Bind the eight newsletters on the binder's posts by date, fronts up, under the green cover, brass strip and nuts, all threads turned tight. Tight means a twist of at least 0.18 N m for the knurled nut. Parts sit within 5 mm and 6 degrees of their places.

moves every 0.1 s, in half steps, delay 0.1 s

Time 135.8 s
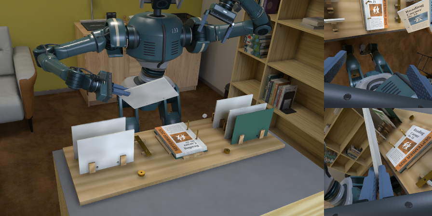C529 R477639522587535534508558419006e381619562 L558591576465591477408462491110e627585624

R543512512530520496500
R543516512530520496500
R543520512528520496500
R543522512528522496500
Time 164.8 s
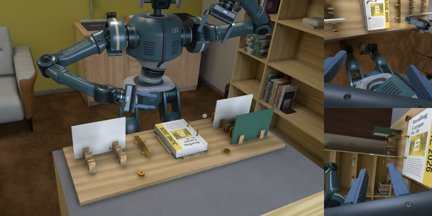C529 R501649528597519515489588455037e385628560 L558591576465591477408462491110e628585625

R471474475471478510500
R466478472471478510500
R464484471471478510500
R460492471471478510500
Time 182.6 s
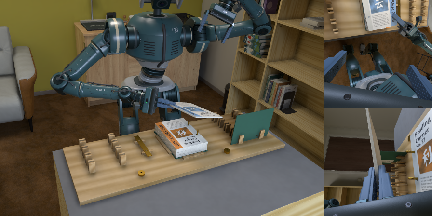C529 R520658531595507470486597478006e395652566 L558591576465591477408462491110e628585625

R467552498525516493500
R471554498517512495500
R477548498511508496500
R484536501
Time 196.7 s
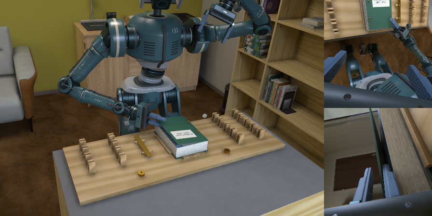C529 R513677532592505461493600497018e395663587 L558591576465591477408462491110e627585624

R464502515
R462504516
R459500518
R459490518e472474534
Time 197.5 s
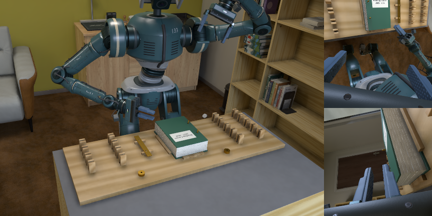C529 R503670538592508462490599496026e385653589 L558591576465591477408462491110e627585624

R540464488500494531500e507454382
R528470488501494535500e513448393
R520472486501492536500e518450409
R515472481501492536500e525456420
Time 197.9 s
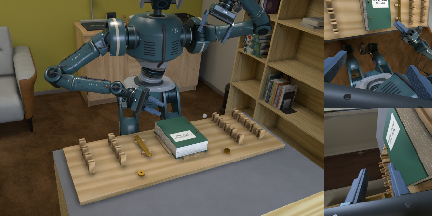C529 R510663535590527464470595496036e387645570 L558591576465591477408462491110e627585624

R510472478503490534500e526456427
R503470475503488534500e526454436
R494474469503488534500
R485480466505488534500
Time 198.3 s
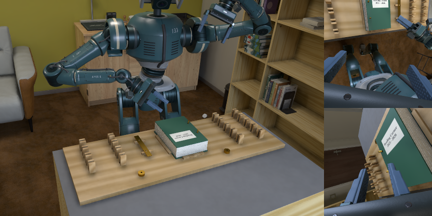C529 R511656529580553472443582494036e394633551 L558591576465591477408462491110e627585624

R479490467505488534500
R475500466505488534500
R475510466504488532500
R475516468502486532500
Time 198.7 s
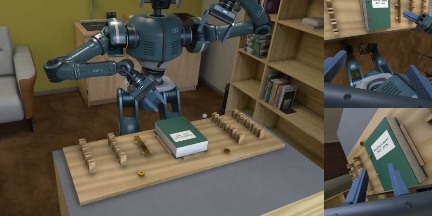C529 R506655521565573481424565490036e398627545 L558591576465591477408462491110e627585624

R476522472503486534500
R476526474504486532500
R479530478504484532500
R480530482502484532500
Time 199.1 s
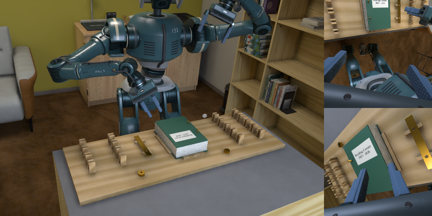C529 R501660515547588489412545483036e404625539 L558591576465591477408462491110e627585624

R480532484502484532500
R483532485502484532500
R484534489502484532500
R484534491500482533500
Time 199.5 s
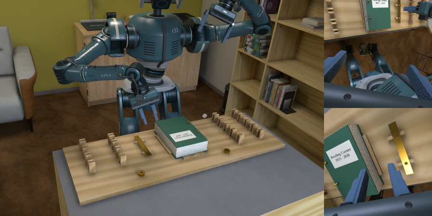C529 R497667512525597496407523472036e413625534 L558591576465591477408462491110e627585624

R482540493500482531500
R482548493502484528500
R485554495500488522500
R489558496500492512500
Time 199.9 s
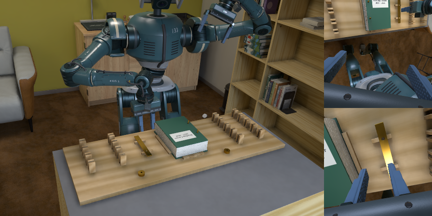C529 R493676510503600499408502460036e420626532 L558591576465591477408462491110e627585624

R491552498499496506500e502510502
R495538497
R500522498
hold
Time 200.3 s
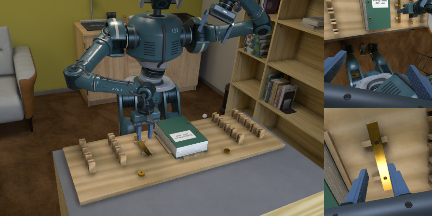C529 R491686510498600499410498457036e420628532 L558591576465591477408462491110e627585624

hold
hold
R493510493502500500491
R488520490
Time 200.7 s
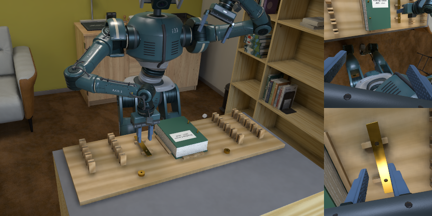C529 R491687509498600499410498457036e420629532 L558591576465591477408462491110e627585624

R490524492
R497522496
R500514500
hold
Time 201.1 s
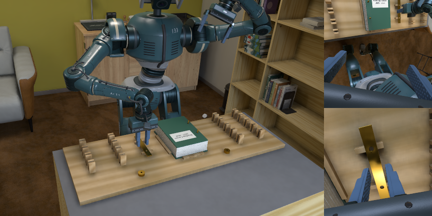C529 R489692508498600500410498457027e420630533 L558591576465591477408462491110e627585624

hold
R500500500500498500473
hold
hold
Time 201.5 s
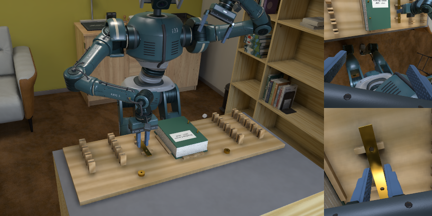C529 R489692508498600500410498457020e420630533 L558591576465591477408462491110e627585624

hold
R502496500
R504478501
R511458504
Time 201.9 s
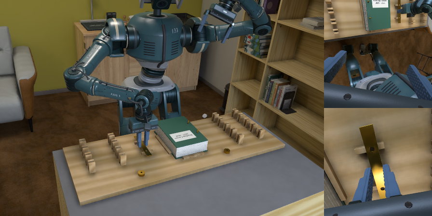C529 R490690508498600500410498456019e420630533 L558591576465591477408462491110e627585624

R525442513
R545434522
R565438528
R578450533
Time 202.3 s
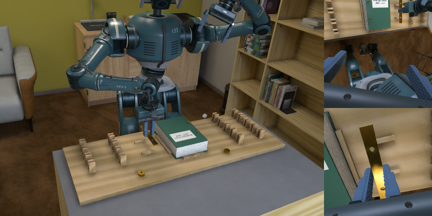C529 R497678511498600499410498457019e424627531 L558591576465591477408462491110e627585624

R587464538
R592474541e585492487
R594484542e588492493
R592492541e587496499
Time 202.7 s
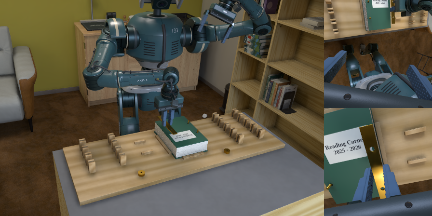C529 R519671521498600499410498457019e446624527 L558591576465591477408462491110e627585624

R589500539e587498505
R585508538
R572514533
R554518526502498500500
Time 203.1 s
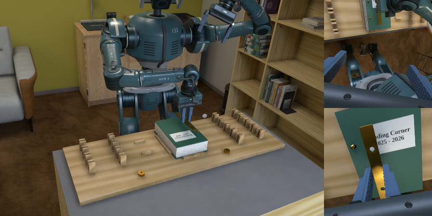C529 R537672529498600499410498457019e464625529 L558591576465591477408462491110e627585624

R536520517
R522520510500500498500
R511514504
hold
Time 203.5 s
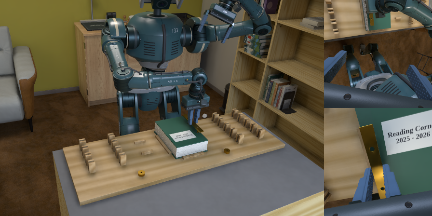C529 R543676532498600499410498456019e469627531 L558591576465591477408462491110e627585624

hold
hold
R501496494
R502496489498502500500
R501500494
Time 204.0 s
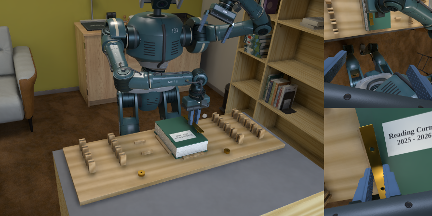C529 R543676530499600499410498457019e469626531 L558591576465591477408462491110e627585624

R500504498
R500508500
R500512500
R500516500
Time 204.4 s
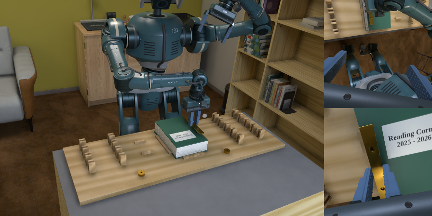C529 R543678530498600498410498457019e469627531 L558591576465591477408462491110e627585624

R500516500
R500512500
R500508500
R500504500
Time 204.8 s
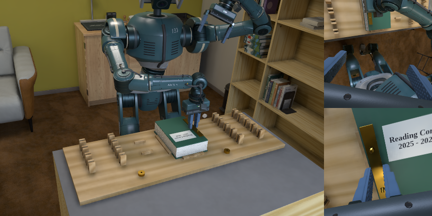C529 R543680530498600498410498457019e469629532 L558591576465591477408462491110e627585624

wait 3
R498500502
R498502502
R500502500
hold
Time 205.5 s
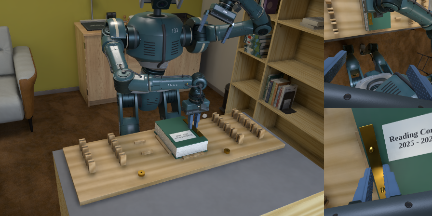C529 R543681530498600498410498457019e469629532 L558591576465591477408462491110e627585624

R500502500
hold
hold
R500502500500500500510
R500502500500500500507
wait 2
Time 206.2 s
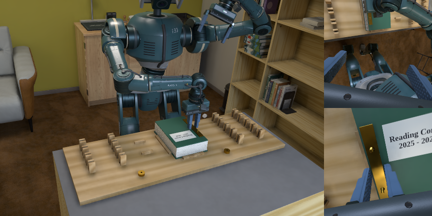C529 R543681530498600498410498457026e469629532 L558591576465591477408462491110e627585624

R495492495
R489478484
R475470466500490500514
R459470447500476500500
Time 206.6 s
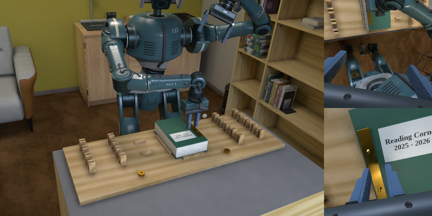C529 R540677527499600498411498454032e466627530 L558591576465591477408462491110e627585624

R446476433500458500500
R440484426500436500500e444470483
R440490422500420500500e448472486
R439492420500414500500
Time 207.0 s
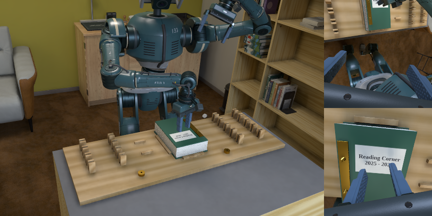C529 R528673511499600499440498420040e455621527 L558591576465591477408462491110e627585624

R439496420498410500500
R437500421498410500500
R437504421498410500500
R439508420498410500500
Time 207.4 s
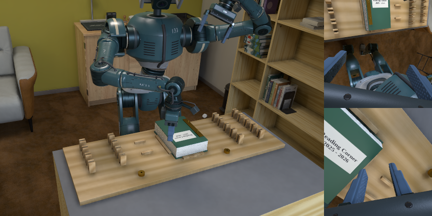C529 R514673493499600499503499400040e446619526 L558591576465591477408462491110e627585624

R440512422498410500500
R438516423498410500500e485492499
R442522424498416500500e498492498
R445526427498426502500
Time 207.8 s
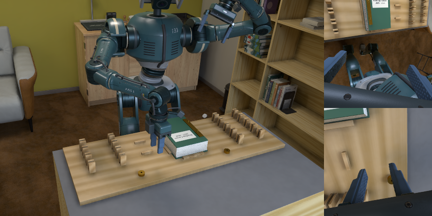C529 R500676476499600499564500423040e444618525 L558591576465591477408462491110e627585624

R453532440498440502500
R465538456498460500500
R478536470498480500500
R488532482500492500500
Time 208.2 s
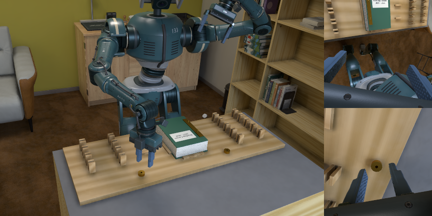C529 R492683466498600499585501447040e447620526 L558591576465591477408462491110e628585625

R496524493500496500500
hold
hold
hold
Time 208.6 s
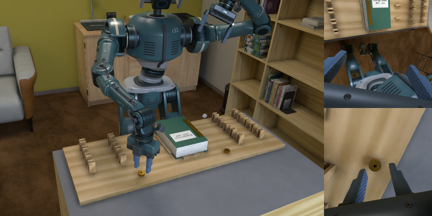C529 R491686465499600499586501448040e449622526 L558591576465591477408462491110e628585625

R497516505
R491530508
R493534505
R496528501500500500460
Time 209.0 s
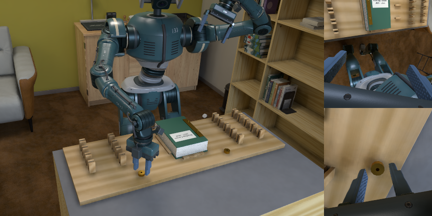C529 R490691466498600499586501448040e447624527 L558591576465591477408462491110e628585625

R500516500
hold
R500500500
R500500500
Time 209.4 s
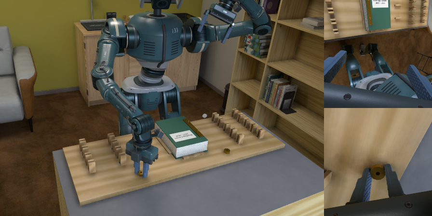C529 R490694466498600499586501448025e448625527 L558591576465591477408462491110e628585625

hold
R502496502
R505478505
R513456512500496500500
R531442531500480500500
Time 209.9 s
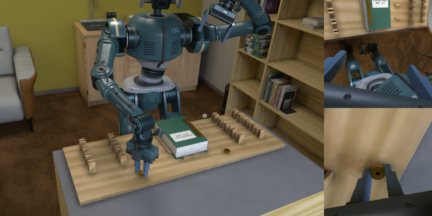C529 R491690467498600499586501449025e446623526 L558591576465591477408462491110e627585624

R549438551500462500500e482470493
R562444563500442500500e491472496
R567456570502426500500e505480497
R572466575502420502500e520486498
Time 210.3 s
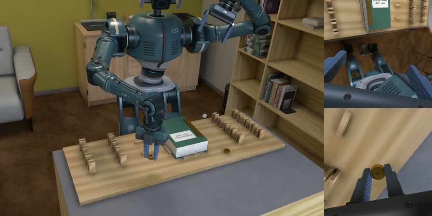C529 R502678478499600498598501481025e444618525 L558591576465591477408462491110e627585624

R576472576500418502500e530486498
R576478576500416500500
R576482576502416500500
R576488576502418500500
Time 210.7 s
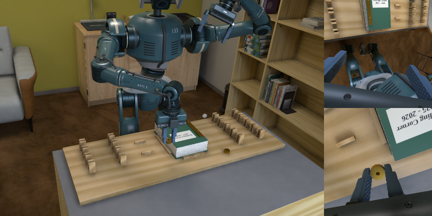C529 R519672495498600498590502543025e452616525 L558591576465591477408462491110e627585624

R577492578500418500500
R575496577500422500500
R572500573500430500500
R562506563502448500500e556500513
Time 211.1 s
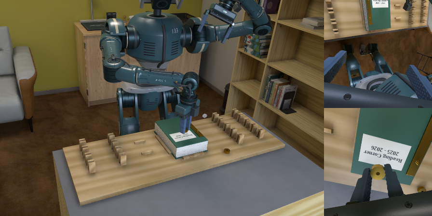C529 R534671510498600498555502584025e461616527 L558591576465591477408462491110e627585624

R549512549502470500500e541498512
R535516534500486498500
R522518520500494498500
R510512510
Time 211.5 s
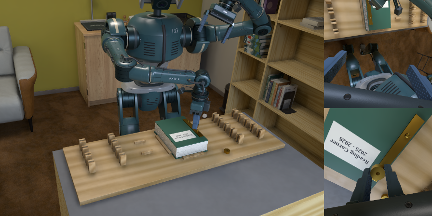C529 R546674521499600498529502596025e472616530 L558591576465591477408462491110e627585624

hold
hold
hold
R505500493500500502500
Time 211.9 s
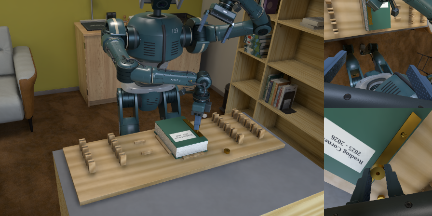C529 R546675522499600499529501596025e472617530 L558591576465591477408462491110e627585624

R508500488
R507502493
R502504498
R500508500
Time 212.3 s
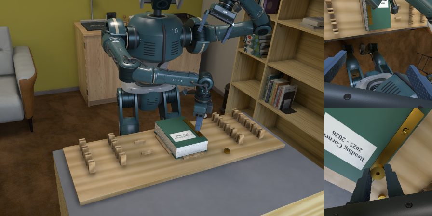C529 R548676521498600499529502596025e474617531 L558591576465591477408462491110e627585624

R500510500
R500512500
R498514498
R498510498
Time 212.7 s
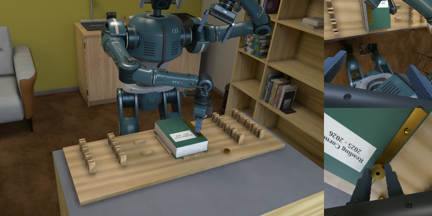C529 R548678521498600499529501596025e474618531 L558591576465591477408462491110e627585624

hold
hold
R497504496498546500500
R499504496498594500500
R497504496500608500500
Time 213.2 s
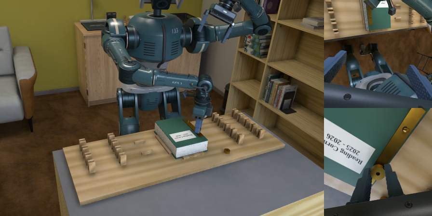C529 R548678521499600499550502587024e474619531 L558591576465591477408462491110e627585624

R497504496500610500500e500504500
R497504496498612502500
R497504496500612502500
R497502495500610500500
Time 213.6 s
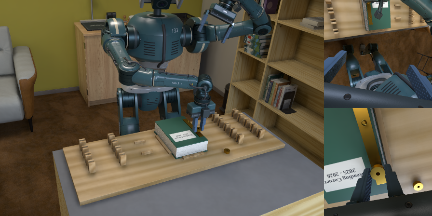C529 R548678521499600498598502522024e474621531 L558591576465591477408462491110e627585624

R497502495498612500500
R497502495498612502500e500506502
R497502495500610502500
R497502495500610500500
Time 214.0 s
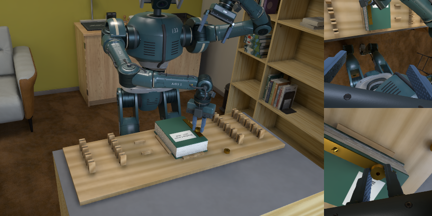C529 R548678521499600499582500443024e474623532 L558591576465591477408462491110e627585624

R497502495498612500500
R497502495498612502500e500504502
R497502495500612502500
R497502495500612500500
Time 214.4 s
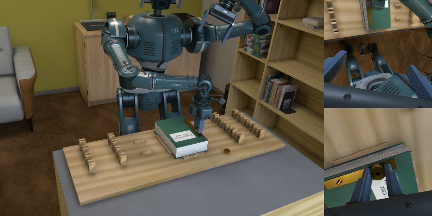C529 R548678521499600499523499403024e474624532 L558591576465591477408462491110e627585624

R497502495500612500500
R497502495500610500500
R495502495500610502500
R495502495500612502500e500508502
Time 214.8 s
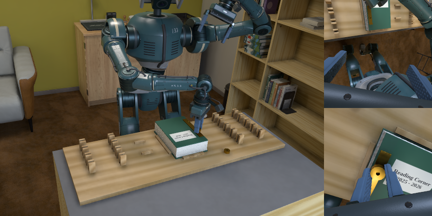C529 R548678521499600499436498423024e474628533 L558591576465591477408462491110e627585624

R495502495500612500500
R497502495498612500500
R497502495498612500500
R497502495500612500500
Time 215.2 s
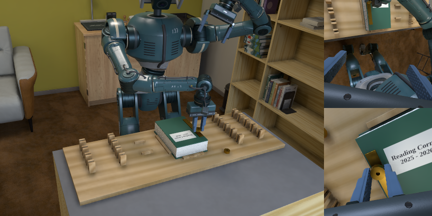C529 R548678521499600499400499496024e475631534 L558591576465591477408462491110e627585624

R495502495500612500500e499512504
R497502495500612500500
R496502493498612500500
R496502493498612502500
